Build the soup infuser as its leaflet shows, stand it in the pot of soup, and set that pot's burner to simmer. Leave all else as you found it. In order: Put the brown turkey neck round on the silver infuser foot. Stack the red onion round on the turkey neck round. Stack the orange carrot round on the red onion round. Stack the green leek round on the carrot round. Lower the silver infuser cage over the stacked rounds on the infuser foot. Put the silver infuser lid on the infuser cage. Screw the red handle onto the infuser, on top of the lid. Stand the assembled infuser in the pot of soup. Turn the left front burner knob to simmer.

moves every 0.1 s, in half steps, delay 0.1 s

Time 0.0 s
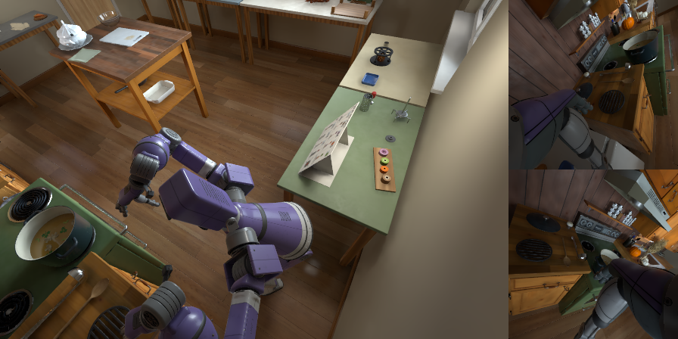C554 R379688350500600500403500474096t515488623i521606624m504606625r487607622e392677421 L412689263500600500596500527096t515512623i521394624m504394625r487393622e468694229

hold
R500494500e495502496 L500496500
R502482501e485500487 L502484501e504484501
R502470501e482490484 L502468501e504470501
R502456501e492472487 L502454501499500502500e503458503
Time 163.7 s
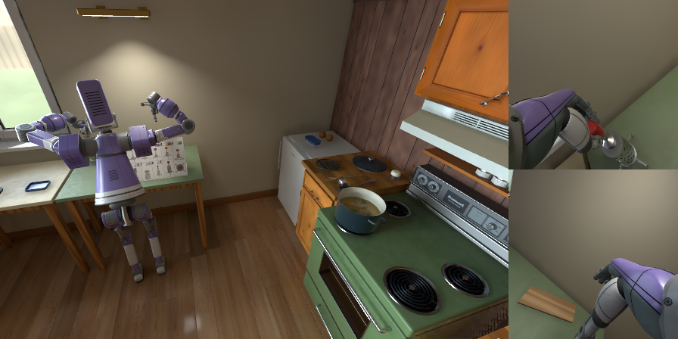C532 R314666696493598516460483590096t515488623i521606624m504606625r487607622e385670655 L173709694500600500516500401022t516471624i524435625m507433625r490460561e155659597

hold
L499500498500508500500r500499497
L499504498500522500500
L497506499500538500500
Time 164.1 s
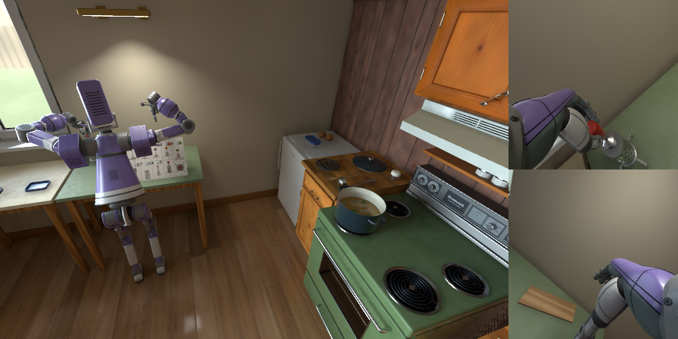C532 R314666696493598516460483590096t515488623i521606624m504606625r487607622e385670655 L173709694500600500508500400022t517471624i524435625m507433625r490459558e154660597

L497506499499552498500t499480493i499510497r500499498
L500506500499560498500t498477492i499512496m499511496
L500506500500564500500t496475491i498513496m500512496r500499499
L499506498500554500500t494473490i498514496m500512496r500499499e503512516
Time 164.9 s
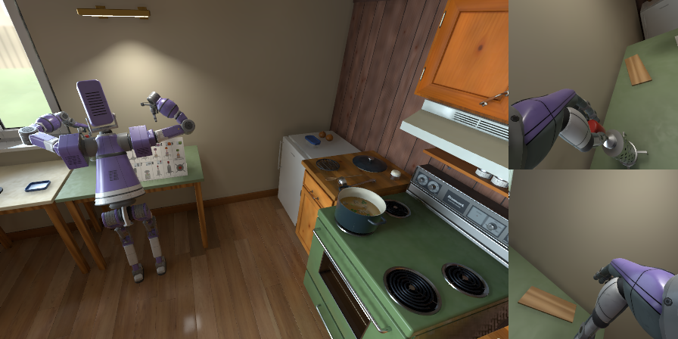C532 R314666696493598516460483590096t515488623i521606624m504606625r487607622e385670656 L173709694500600500450500414019t523469624i524435625m505435625r490457555e154665601

L499506498500502500500
Lt488474489
hold
L500506500498512501500t486474489
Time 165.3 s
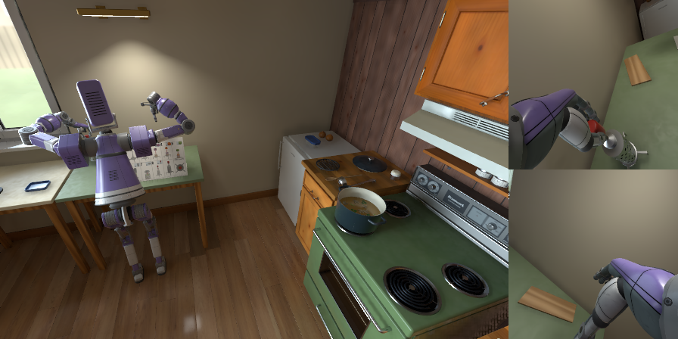C532 R314666696493598516460483590096t515488623i521606624m504606625r487607622e385670656 L173709694500600501449501414019t521469624i524435625m505434625r490457555e154665600

L500506500498526501500
L500506500497544499500
L500506500497562499500t491475490i498513496m501514495
L498506501498570501500
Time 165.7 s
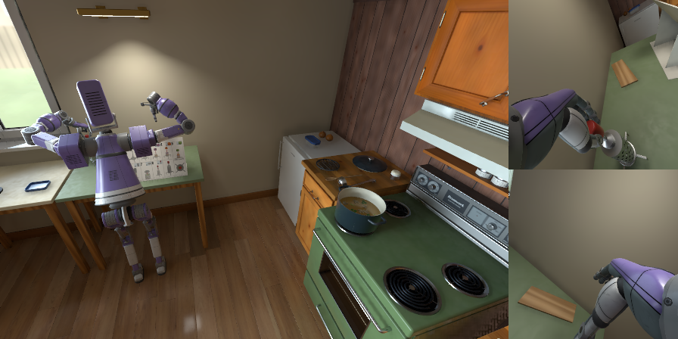C532 R314666696493598516460483590096t515488623i521606624m504606625r487607622e385670656 L172709694500600500426500432020t515469624i524436625m505432625r490457555e156667607

L500506500500572500500e528506566
L500506500500562500500
L500506500498548501500
L500506500498530501500
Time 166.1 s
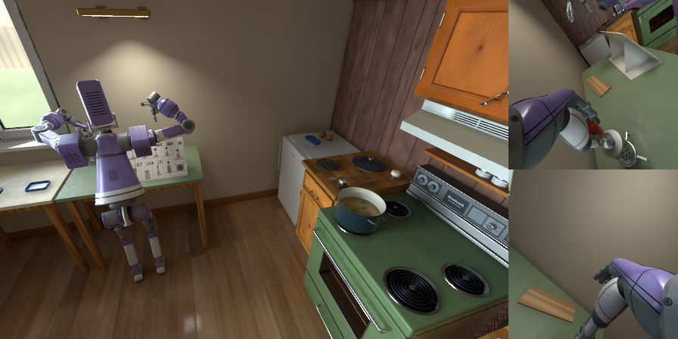C532 R314666696493598516460483590096t515488623i521606624m504606625r487607622e385670656 L172709694500600501405501470020t515469624i525437625m505432625r490457555e162668619

hold
Lt496475490i498510497m501516494
hold
Lt496477491i498509497m500515494
Lt498489497i499504499m500507498
Lt499500500i500499500m499500500
Lt500501500m500499500
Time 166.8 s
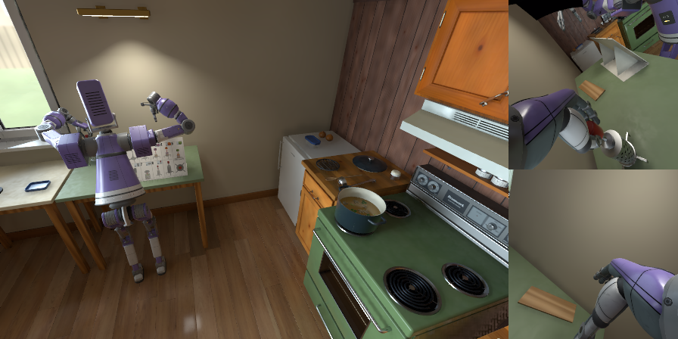C532 R314666696493598516460483590096t515488623i521606624m504606625r487607622e385670656 L172709694501600501403501475022t514470624i525436625m505431626r490457555e163669621

Lt500502500i500498500m500499500
Lt500502500i500498500m500498500
Lt500503500i500496500m500497500
Lt500510500i500491500m501491499r500502505
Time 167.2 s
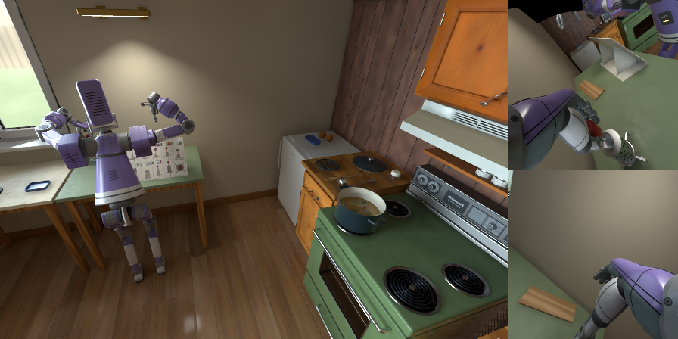C532 R314666696493598516460483590096t515488623i521606624m504606625r487607622e385670656 L172709694500600501403500475027t514473624i525434625m505428626r490457555e163669621

Lt501509500i499492500m501493499r500503506
Li499494500m501497500r500503507
Lm500502500r500501506
Lm500503500
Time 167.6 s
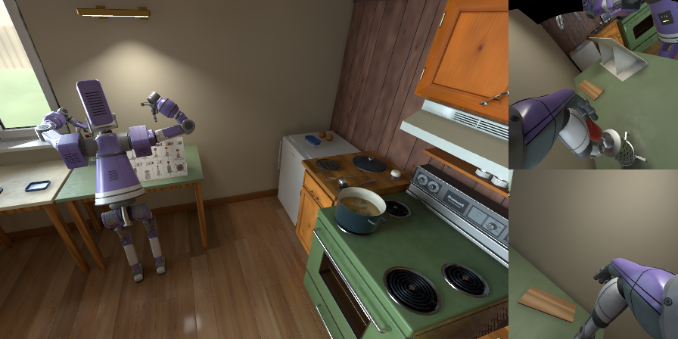C532 R314666696493598516460483590096t515488623i521606624m504606625r487607622e385670656 L172709694500600500403500475043t514481624i524425625m506423625r490461563e163669621

Lr500499503
hold
hold
L503508501
L504520505
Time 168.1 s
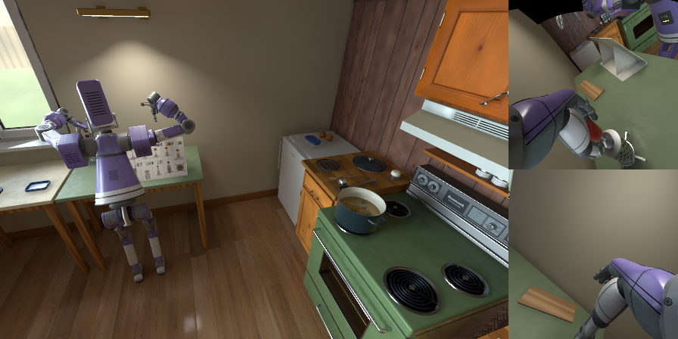C532 R314666696493598516460483590096t515488623i521606624m504606625r487607622e385670656 L172710694500600500403500475042t515482624i524425625m506424625r490460566e163669621

L504528505
L505528506
L503518503
L501508502
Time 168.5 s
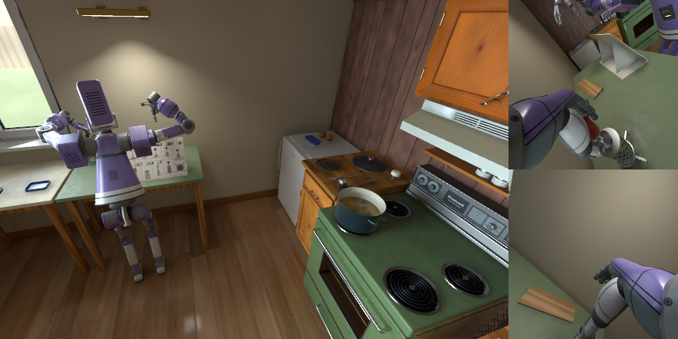C532 R314666696493598516460483590096t515488623i521606624m504606625r487607622e385670656 L173715695500600500403500475042t515482624i524425625m506424625r490460566e163672622

hold
L500500500
Lt500499500m500501500
Lt500495500i500504500m500505500
hold
Lt500495500i500504500m500505500
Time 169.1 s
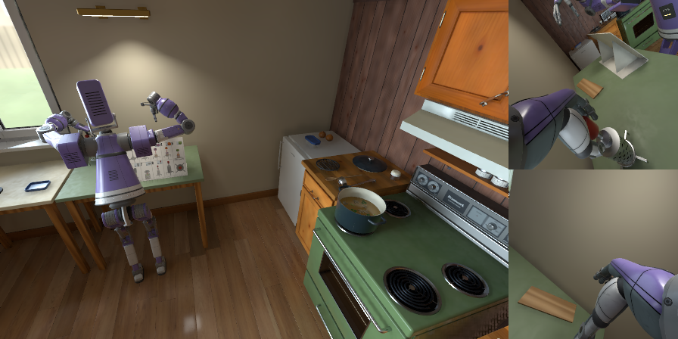C532 R314666696493598516460483590096t515488623i521606624m504606625r487607622e385670656 L173715695500600500403500475037t515479624i524427625m506427625r490460566e163672622

Lt500496500i500504500m500505500
Lt500496500i500504500m500505500
Lt500496500i500504500m500505500
Lt500496500i500504500m500505500
